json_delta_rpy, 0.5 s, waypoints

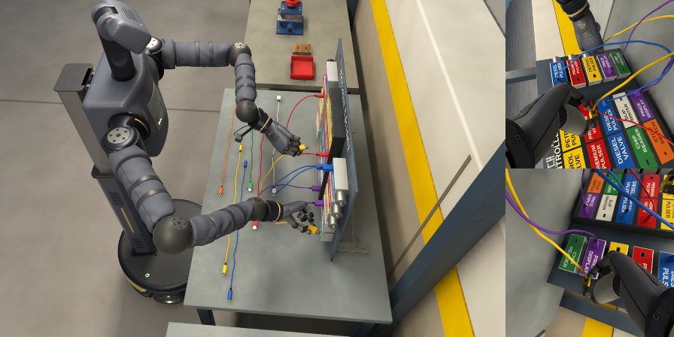R 628 -327 150, 69 -44 -57, 54 84 0, 5, tips 15 33 124, 15 62 125, 7 45 63, -10 43 56, -22 42 51. L 597 -83 270, 78 25 -57, -30 95 0, 6, tips 15 -33 124, 15 -61 125, 7 -45 63, -10 -43 56, -22 -41 51. Base. Camera 435 -960 1260, 0 62 -78, 100 -1 0

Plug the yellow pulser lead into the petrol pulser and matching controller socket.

{"right": {"position": {"x": 11.6, "y": 79.4, "z": 43.0}, "rotation": {"roll": 0.0, "pitch": 0.0, "yaw": 21.1}, "grip": 0.00, "thumb": {"thumb_x": 1.9, "thumb_y": 14.1, "thumb_z": -5.0}, "index": {"index_x": 1.8, "index_y": -13.1, "index_z": -4.0}, "middle": {"middle_x": 0.0, "middle_y": 0.0, "middle_z": -0.1}, "ring": {"ring_x": -0.1, "ring_y": 0.3, "ring_z": -0.1}, "little": {"little_x": 0.4, "little_y": 0.0, "little_z": -0.1}}, "left": {"position": {"x": 38.4, "y": -21.3, "z": 55.0}, "rotation": {"roll": -0.2, "pitch": 0.0, "yaw": -17.0}, "grip": 0.00, "thumb": {"thumb_x": 1.9, "thumb_y": -15.1, "thumb_z": -4.7}, "index": {"index_x": 2.9, "index_y": 13.3, "index_z": -4.6}, "middle": {"middle_x": 0.0, "middle_y": 0.0, "middle_z": -0.1}, "ring": {"ring_x": -0.1, "ring_y": -0.2, "ring_z": -0.2}, "little": {"little_x": 0.7, "little_y": 0.8, "little_z": 0.1}}}
